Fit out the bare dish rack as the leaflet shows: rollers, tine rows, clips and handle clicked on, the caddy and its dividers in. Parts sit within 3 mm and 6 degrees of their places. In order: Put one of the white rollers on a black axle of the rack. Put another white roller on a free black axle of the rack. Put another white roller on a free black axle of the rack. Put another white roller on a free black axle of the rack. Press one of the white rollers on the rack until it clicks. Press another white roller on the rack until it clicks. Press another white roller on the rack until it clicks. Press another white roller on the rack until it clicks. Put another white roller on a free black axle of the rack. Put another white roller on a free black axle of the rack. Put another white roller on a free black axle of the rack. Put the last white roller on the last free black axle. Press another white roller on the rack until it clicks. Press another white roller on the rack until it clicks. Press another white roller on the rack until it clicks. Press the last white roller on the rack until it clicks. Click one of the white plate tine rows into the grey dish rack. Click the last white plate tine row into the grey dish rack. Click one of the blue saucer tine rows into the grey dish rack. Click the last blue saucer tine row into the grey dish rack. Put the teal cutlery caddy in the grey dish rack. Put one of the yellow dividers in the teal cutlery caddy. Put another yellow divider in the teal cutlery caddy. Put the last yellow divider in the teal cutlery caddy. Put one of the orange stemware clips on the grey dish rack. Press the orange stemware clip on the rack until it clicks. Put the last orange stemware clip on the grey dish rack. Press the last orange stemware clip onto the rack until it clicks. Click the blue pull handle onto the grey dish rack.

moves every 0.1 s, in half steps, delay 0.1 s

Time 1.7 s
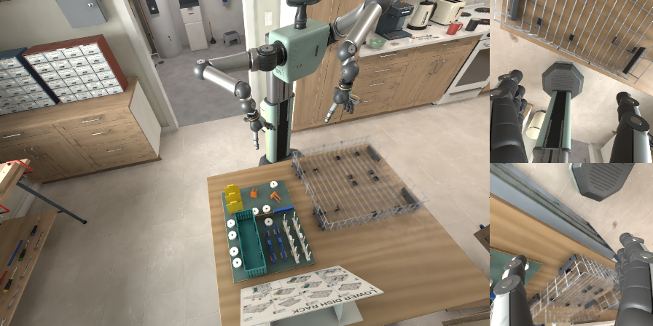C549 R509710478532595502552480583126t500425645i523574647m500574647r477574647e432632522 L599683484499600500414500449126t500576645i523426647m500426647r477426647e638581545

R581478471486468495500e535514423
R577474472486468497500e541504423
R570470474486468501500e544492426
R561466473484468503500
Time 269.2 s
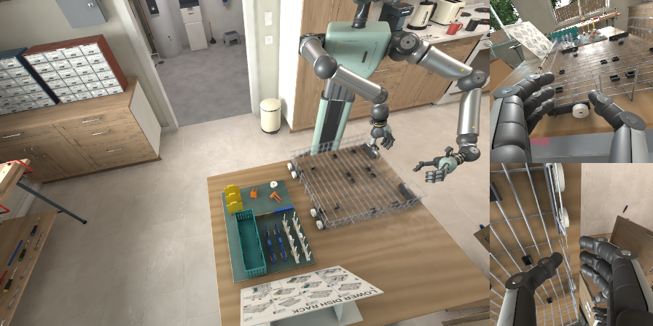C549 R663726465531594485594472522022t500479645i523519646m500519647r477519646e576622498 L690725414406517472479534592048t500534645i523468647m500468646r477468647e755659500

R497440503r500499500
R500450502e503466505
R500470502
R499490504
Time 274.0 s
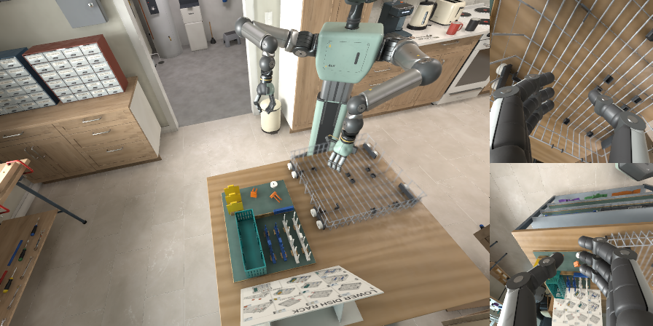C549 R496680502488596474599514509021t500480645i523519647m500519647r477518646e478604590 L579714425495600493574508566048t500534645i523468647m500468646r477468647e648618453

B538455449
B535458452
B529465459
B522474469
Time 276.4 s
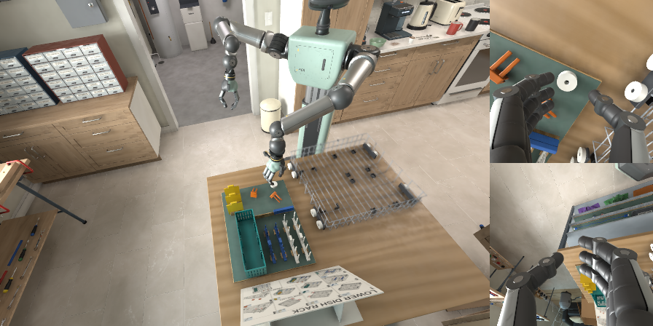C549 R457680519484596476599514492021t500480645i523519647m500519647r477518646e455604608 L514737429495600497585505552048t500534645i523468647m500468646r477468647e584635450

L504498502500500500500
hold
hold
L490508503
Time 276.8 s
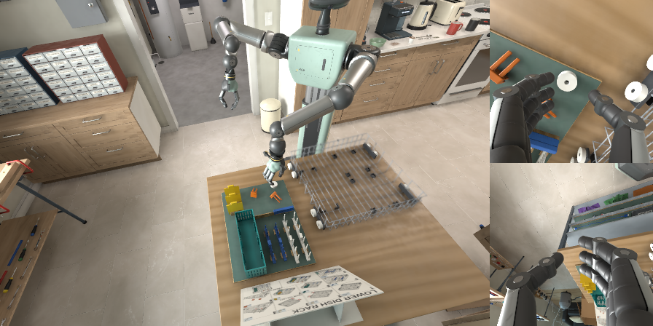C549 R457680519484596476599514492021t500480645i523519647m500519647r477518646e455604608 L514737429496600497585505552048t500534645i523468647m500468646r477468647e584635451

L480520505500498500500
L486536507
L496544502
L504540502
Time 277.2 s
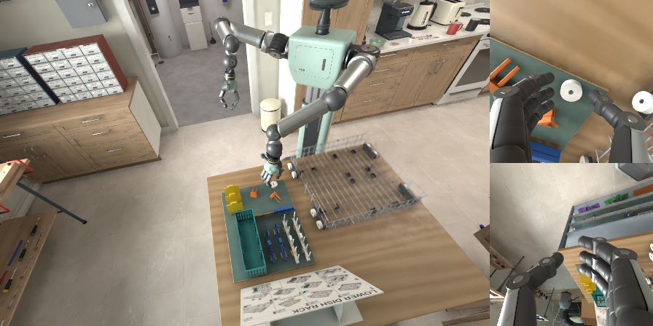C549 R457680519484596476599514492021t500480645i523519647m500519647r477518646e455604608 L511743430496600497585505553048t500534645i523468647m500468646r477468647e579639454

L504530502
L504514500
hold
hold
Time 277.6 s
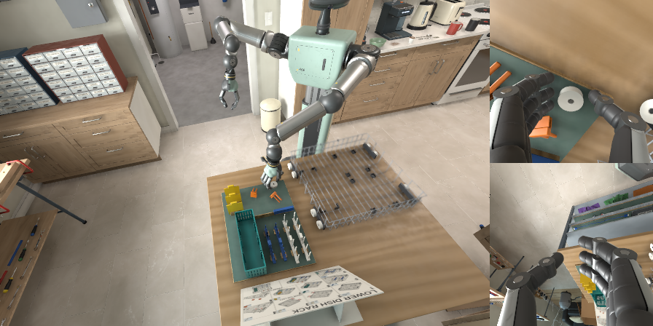C549 R457680519484596476599514492021t500480645i523519647m500519647r477518646e454604608 L511748430496600497585505553048t500534645i523468647m500468646r477468647e577644456

hold
hold
hold
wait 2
Lt500499500i500501500m500501500r500502500e500498502
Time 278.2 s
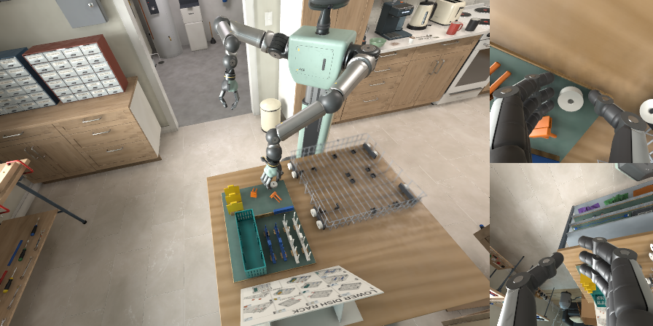C549 R457680519484596476599514492021t500480645i523519647m500519647r477518646e454604608 L511748430496600498585504553048t500534645i523468647m500468646r477468647e577644456

Lt500495500i500505500m500504500r500505500
Lt500492500i500508500m500508500r500509500
Lt500489500i500510500m500510500r500511499
Lt500489500i500505500m500505500r500506500
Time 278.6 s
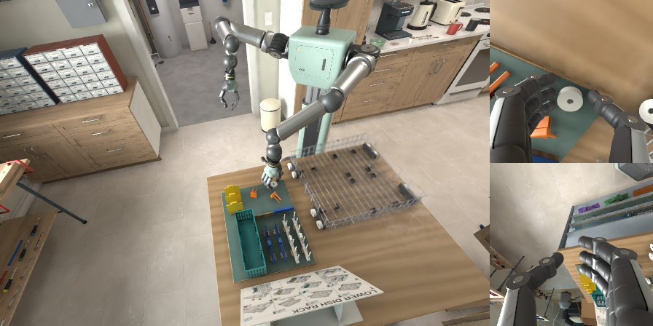C549 R457680519484596476599514492021t500480645i523519647m500519647r477518646e454604608 L511748430497600498585504553041t500532645i523473647m500473646r477474647e577643456

Lt500494500i500505500m500505500r500505500
Lt500493499i500504500m500504500
Lt500493499i500503500
hold
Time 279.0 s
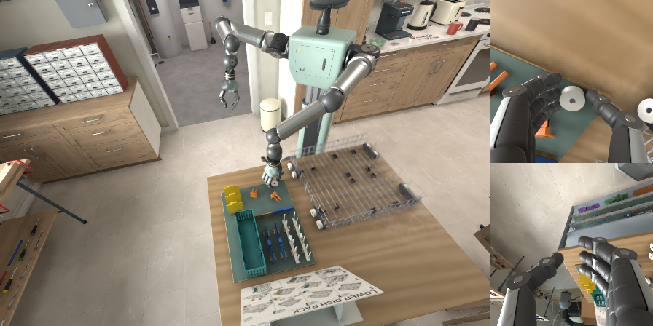C549 R457680519484596476599514492021t500480645i523519647m500519647r477518646e454604607 L512747430497600498585504553034t500531646i523480647m500479646r477480647e577643457

L500504498
L500488498
L500466498
L502434500t500494500
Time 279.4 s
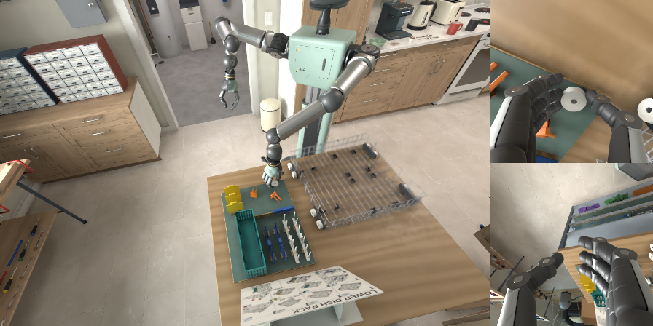C549 R457680519484596476599514492021t500480645i523519647m500519647r477518646e455604608 L511746430496600498585504553028t500526645i523480647m500480646r477480647e578641455

L504410502t500492497i500504499m500504499r500506498
L504396502t500485494i500508497m500509497r500510496
L504394502t500482493i500510497m500511497r500513496e508436496
L504410502t500486495i500506498m500510497r500512496e506442500
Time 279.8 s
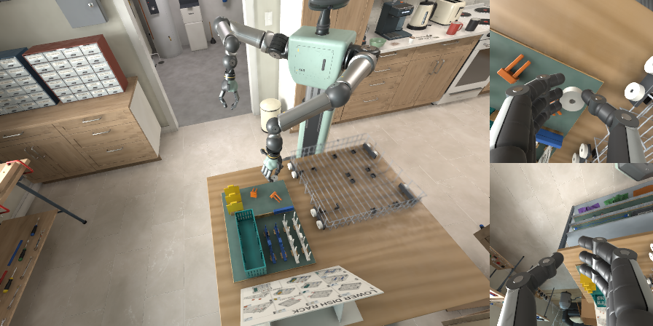C549 R457680519484596476599514492021t500480645i523519647m500519647r477518646e455604608 L511727429495600497585506553024t500522644i523485645m500481646r477480647e582627452

L504428500m500510497
L504460502t500489496m500509497r500510497
L502486502t500491498i500499501m500508498r500509498
Lt500492498i500498501m500507498
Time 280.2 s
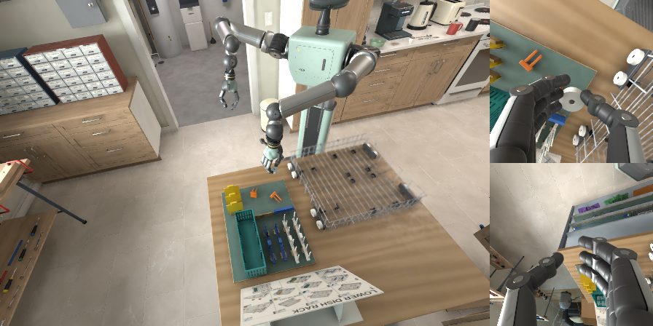C549 R457680519484596476599514492021t500480645i523519647m500519647r477518646e455604608 L511714430496600497585505553023t500522644i523489644m500481646r477480647e583621452

Lt500493498r500510497
Lt500493498i500498501m500505499r500507498
Lt500495498i500498501m500504499
Lt500496499i500497501r500506498 B498501500
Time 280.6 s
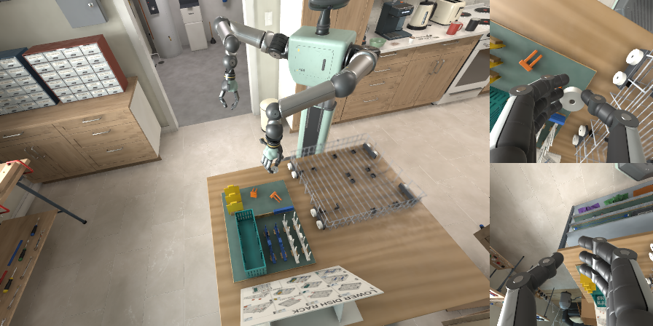C549 R457680519484596476599514492021t500480645i523519647m500519647r477518646e455604608 L511714430496600497585505553024t500523645i523487645m500481647r477480647e583621452

B493507500
L506498502r500507498 B485514500
B477522500
Lt500494499 B469529501
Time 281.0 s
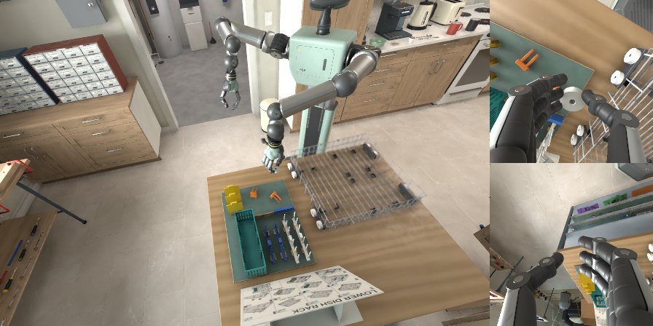C549 R461680520485596476599513492021t500480645i523519647m500519647r477518646e462604610 L516715431496600497585505553025t500524645i523485646m500482647r477481647e592621453

Lt500494498 B463535501
B458539501
B454543501
B452544502
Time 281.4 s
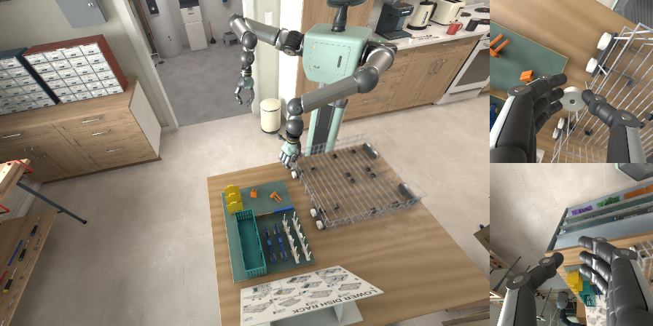C549 R485680525484596476599514492021t500480645i523519647m500519647r477518646e486604615 L540714436496600497585505553024t500524645i523485646m500482646r477481647e616621459

B452545502
Li500501500m500505499r500507498 B453544501
Lt500493498m500505498 B454543501
R500500500 B457540501
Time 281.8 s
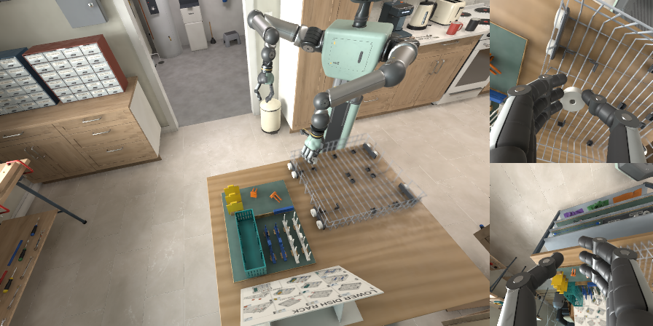C549 R514679531484596476599514493021t500480645i523519647m500519647r477518646e513604621 L569714442496600497584505553024t500524645i523485646m500482647r477481647e643621466

B461536501
B467530501
B474525501
B482518501
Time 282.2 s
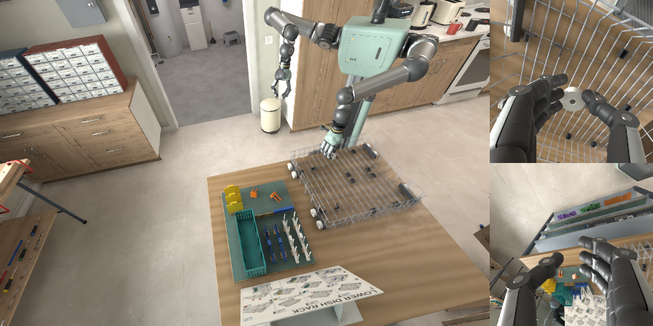C549 R535679536484596476599514493021t500480645i523519647m500519647r477518646e533604625 L591714448495600497584505554024t500524645i523486646m500482646r477481647e663622471

B489510500
hold
hold
hold
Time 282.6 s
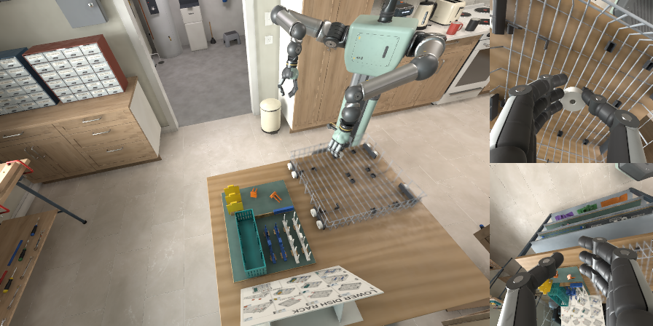C549 R541679537484596476599514493021t500480645i523519647m500519647r477518646e537604626 L596714448495600497584505554024t500524645i523486646m500482646r477481647e667622472

hold
hold
hold
hold
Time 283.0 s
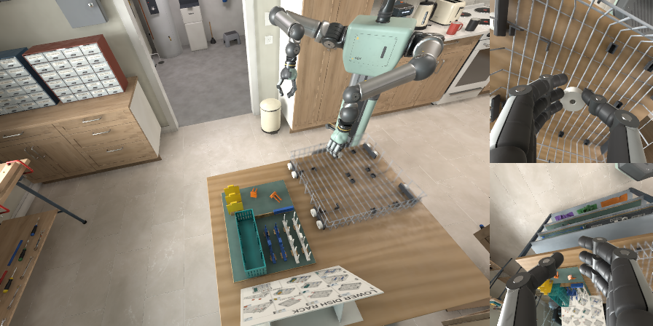C549 R540680537485596476599514493021t500480645i523519647m500519647r477518646e537604626 L595714449496600497584505554024t500524645i523486646m500482646r477481647e667621471

hold
hold
R527506487500498498500 L526500491502494508500
R557514471502496496500 L551502478507486518500
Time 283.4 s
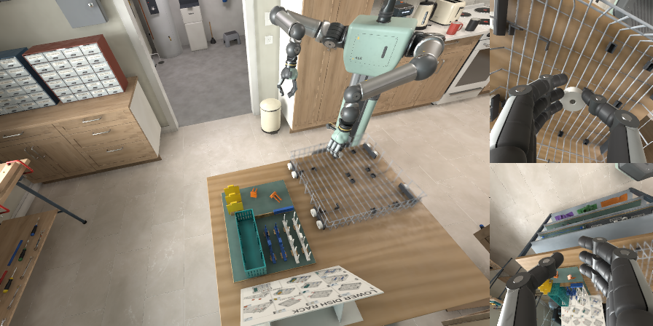C549 R540680537485596475599514493021t500480645i523519647m500519647r477518646e536604625 L595714449495600497584506554024t500524645i523486646m500482646r477481647e670621469

R584520454502494494500 L578502462511480528500
R598526445502494492500e504468416 L594502456514476533500
R598528445502494490500e508472410 L604500451516472537500
R596530446502492490500e510480403 L608502451516470541500
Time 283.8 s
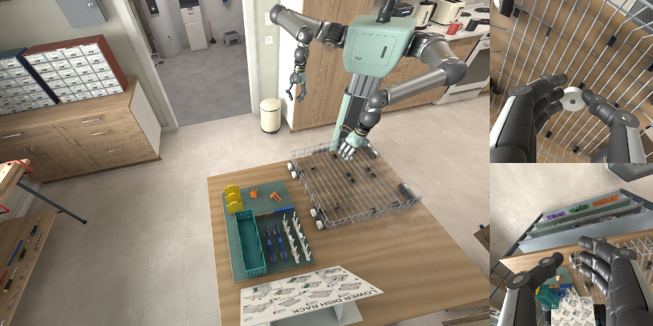C549 R558686526491597477600509498021t500480645i523519647m500519647r477518646e537597607 L611715440475597503572517567024t500524645i523486646m500482646r477481647e705626457

R598532447502492490500e513488395 L610500451516470543500
R598532445502494490500e519494393 L610500451518470541500
R599532443502494490500e523502393 L612502449518468541500
R599532443502492490500e529508395 L614502449518468543500
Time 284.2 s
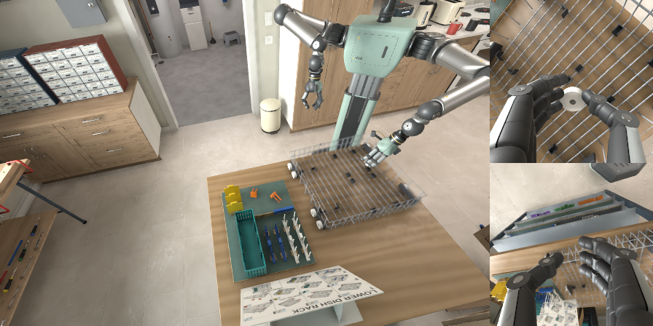C549 R579693514499598478600502503021t500480645i523519647m500519647r477518646e542595584 L634715429445584505547526584024t500524645i523486646m500482646r477481647e743636460

R599532443500492490500e535512398 L612502449518468545500
R599532443499492488500e539518402 L612502449518468543500
R597532443501492488500 L608502449516468543500
R595532443502492490500 L608502449516466543500
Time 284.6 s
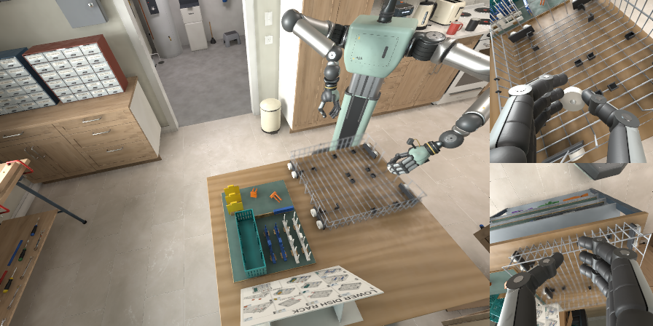C549 R602700501508598480599493509021t500480645i523519647m500519647r477518646e551598562 L659715416421562498517524596024t500524645i523486646m500482646r477481647e767641473

R596532446500492490500 L606506449518468543500
R599532443499492488500e558534419 L606510449516468543500
R597534443502494490500 L598530453514470539500
R599532443502492490500 L588550460514472535500
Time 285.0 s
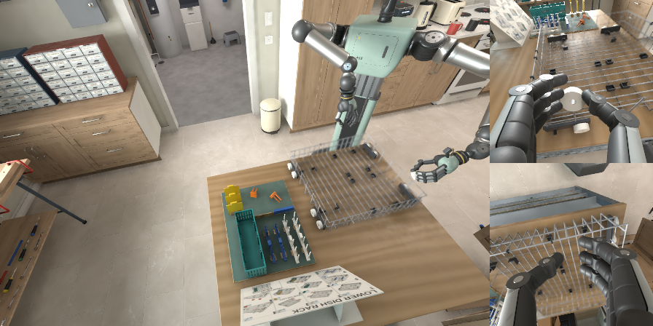C549 R624708488517597482598486514021t500480645i523519647m500519647r477518646e563605544 L682717404408536484488513598024t500524645i523486646m500482646r477481647e774647480

R597532443500492490500 L567556471511478530500
R597532441500492490500e573540441 L547552480509484524500
R596532446500494490500e578540446 L522532491505490514500
R594530448500494490500e578544452 L506512502
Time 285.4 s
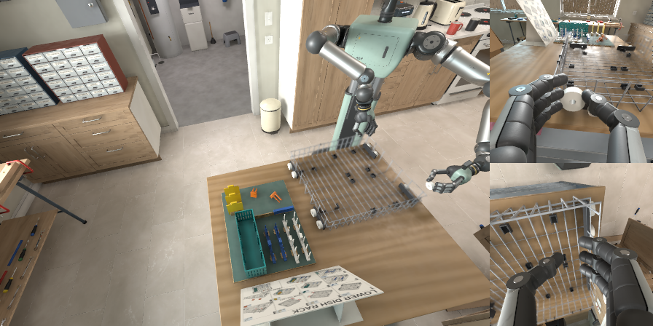C549 R643714476524596484596479519021t500480645i523519647m500519647r477518646e575612533 L695726398406521474473502596024t500524645i523486646m500482646r477481647e770660481

R580526456500494490500e574542461
R561518467500496492500
R533510482500498496500
R510502496
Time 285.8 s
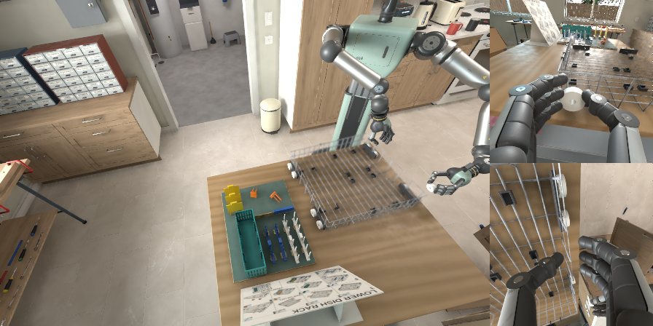C549 R663721466531594487593473523021t500480645i523519647m500519647r477518646e591621525 L697728398406519472471501596024t500524645i523486646m500482646r477481647e769662481

hold
Lt500494499m500504499r500508497
hold
hold
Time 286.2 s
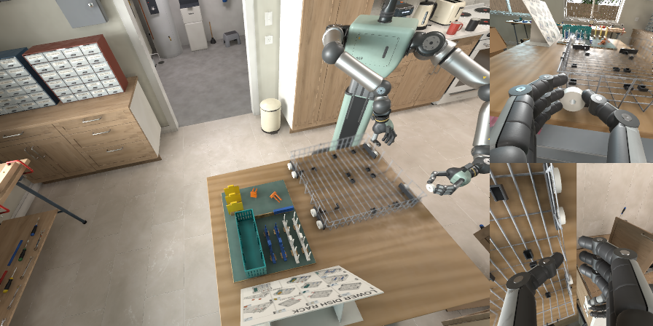C549 R663721465531594487593472523021t500480645i523519647m500519647r477518646e591621525 L696728398406519472471501596024t500524645i523486646m500482646r477481647e769662481

L498498502
R496498504 Lm500503499r500506498
R496498504 Lt500494498i500499500
L498496504r500505498
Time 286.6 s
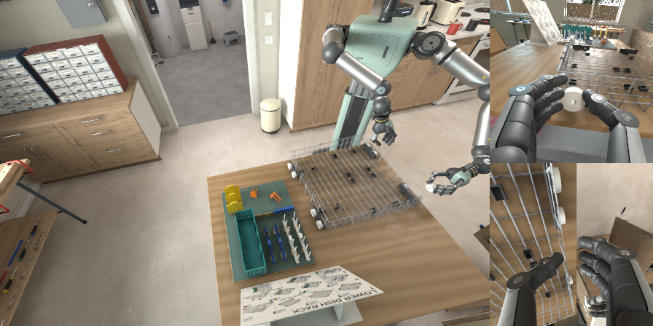C549 R663721465531594486593472523021t500480645i523519647m500519647r477518646e591621525 L696728397406519472471501596025t500525645i523486646m500483646r477482646e769663481

hold
Lr500506498
R500504502 Lt500492498i500501500m500504499r500507498
R500516500498500500500 Lt500491498r500508498
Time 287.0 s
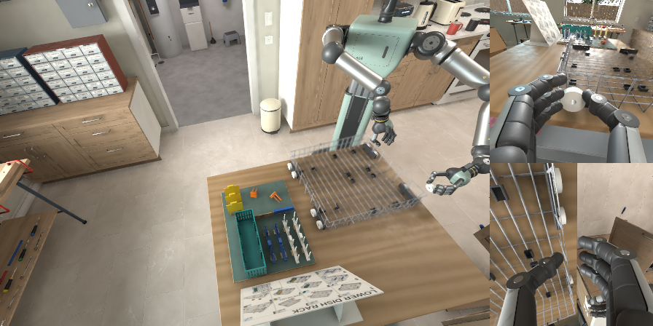C549 R663721465531594486593472523021t500480645i523519647m500519647r477518646e591621525 L696728398406519472471501596024t500524645i523485646m500482646r477481646e769662481

R498524500
R498528500 Lt500492498
R500528502 Lt500494498r500507498
R500530504 Lt500495498i500499500m500504499r500506498
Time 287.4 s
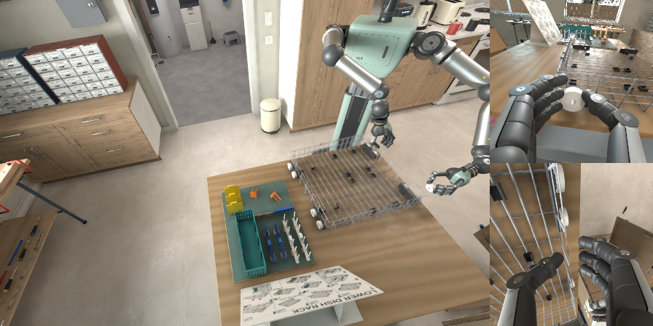C549 R663727464531594486593473523021t500480645i523519647m500519647r477518646e592626524 L696728397406519472471501596024t500524645i523486646m500482646r477481647e769662481

R498524504 Lt500496499m500503499
hold
Lt500494498
Lt500493498m500504499r500507498
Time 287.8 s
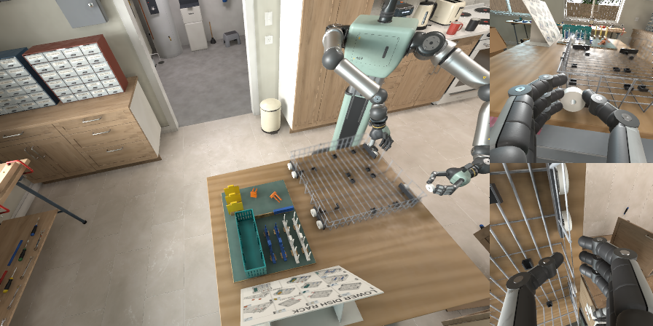C549 R662731465531594486593473523021t500480645i523519647m500519647r477518646e592628524 L696728397406519472471501596025t500525645i523485646m500482646r477481646e769662481

Li500501500
Rt500503500i500497500m500497500r500497500 Lt500493498
Rt500504500i500495500m500495500r500495500
Rt500504500m500495500
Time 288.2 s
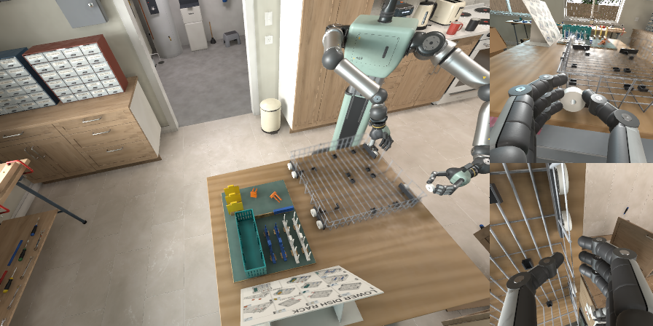C549 R663731465531594486593473523017t500482645i523516647m500517647r477516646e592628524 L696728397406519472471501596024t500524645i523486646m500482646r477481646e769662481

Rt500504500i500495500m500495500r500495500
Rt500504500i500495500m500495500r500495500
Rt500504500i500495500m500495500r500495500
Rt500504500i500495500m500495500r500495500
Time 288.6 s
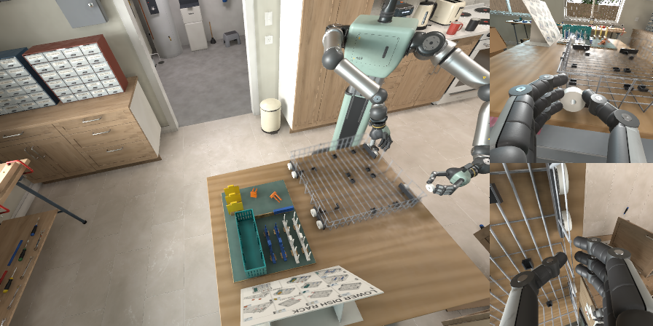C549 R662731465531594486593473523007t500486645i523511647m500511647r477511647e592628524 L696728398406519472471501596024t500524645i523486646m500482646r477481646e769662481

Rt500504500i500495500m500495500r500495500
Rt500504500i500495500m500495500r500495500
Rt500504500i500496500m500496500
Rt500504501r500499500
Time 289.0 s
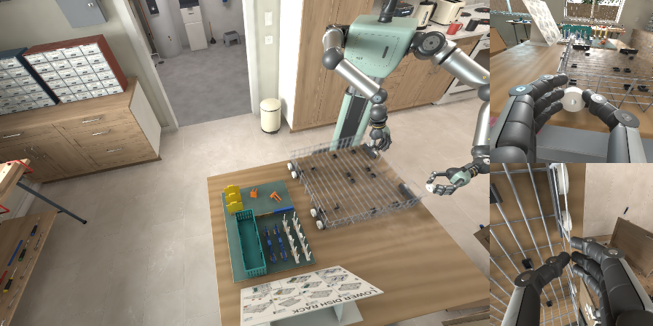C549 R663731465531594486593473523000t500490645i523505647m500506647r477506647e592628524 L696728398406519472471501596024t500524645i523486646m500482646r477481646e769662481

Rt500501500i500499500r500499500 Lt500494498i500499500r500506498
Rt500508496i500496498m500494497r500494497
Rt500505497i500497499m500496498r500496498
R498496502500500498500t500503499r500496499 Lt500493498r500507498
R496488502500502496500m500496499 Lt500492498i500501500
